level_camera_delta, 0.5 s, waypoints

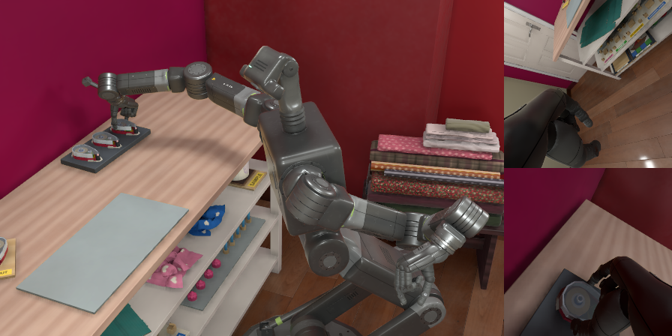R -484 1069 2146, -16 98 7, 43 0 91, 35, tips 16 13 124, 15 80 126, 7 45 63, -10 43 56, -22 42 51. L 342 1019 1140, -4 91 -41, 100 0 -10, 12, tips 15 -27 124, 16 -65 126, 7 -44 74, -10 -40 66, -21 -39 59. Base. Camera 1941, -1 51 86, 100 1 0

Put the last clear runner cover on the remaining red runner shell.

R500504500500500500485t501511499i501490499m500499500r500500500l500500500 L500500500500500500500t500500500i500500500m500500499r500500500l501500499 B500500500
